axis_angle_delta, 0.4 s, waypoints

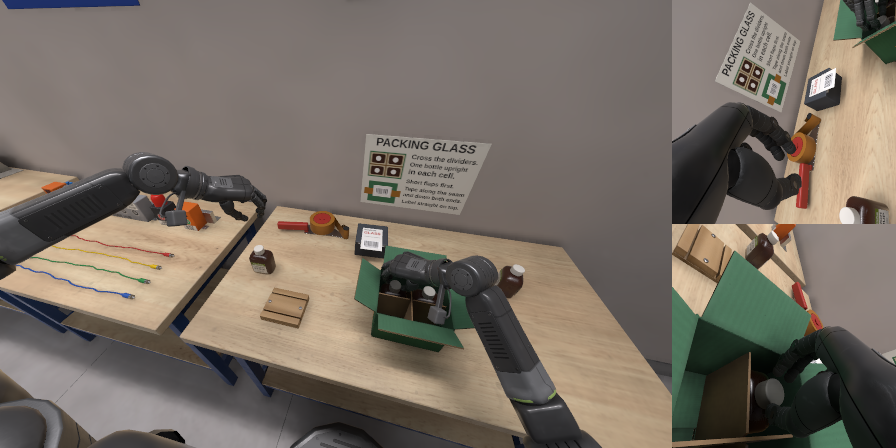R 478 -56 126, 27 9 -96, 36 91 19, 30, tips 13 22 125, 23 67 125, 6 68 125, -10 43 56, -22 42 51. L 471 341 301, 34 1 -94, -58 79 -20, 22, tips 15 -28 124, 23 -65 126, 6 -65 125, -10 -41 66, -21 -40 59. Base. Head 13 40. Camera 75 22 656, 74 18 -64, 23 -97 0

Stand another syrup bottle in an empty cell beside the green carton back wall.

right position: 3.0 -7.3 10.3; rotation: -0.02 -0.03 -1.00 4.9; gripper: 3.2; thumb: 0.1 0.0 0.0; index: 0.0 0.3 0.0; middle: 0.0 0.1 0.0; ring: 0.0 -0.2 0.6; little: 0.1 -0.3 0.5
left position: 0.0 0.0 0.0; gripper: 2.2; thumb: 0.0 0.0 0.0; index: 0.0 0.0 0.0; middle: 0.0 0.1 0.0; ring: 0.0 0.0 0.0; little: 0.0 0.0 0.0
head: -0.1 0.0
